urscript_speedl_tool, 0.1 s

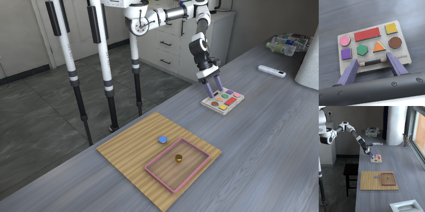R 266 549 858, 42 82 -39, -70 1 -72, 69. Base. Camera 1362, 0 59 81, 100 0 0

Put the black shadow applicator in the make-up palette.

speedl(in_tool([-0.002, -0.004, 0.019, 0.00, 0.00, 0.00]), a=5)
rq_move(104)
set_base([0.000, 0.000, 0.00])
